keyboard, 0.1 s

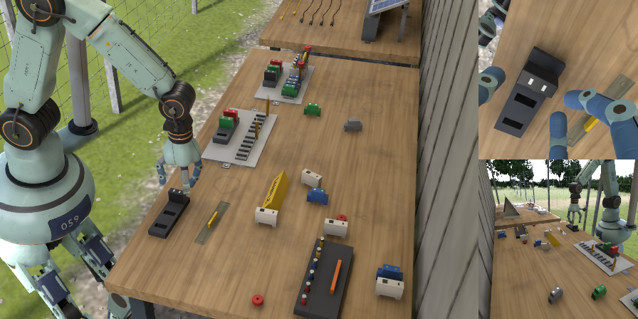R -139 857 1025, 1 100 0, 94 -1 -34, 47, tips 0 -64 147, 13 8 146, -13 8 146. Base. Camera 935, 0 60 80, 100 0 0

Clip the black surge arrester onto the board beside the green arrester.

> f9
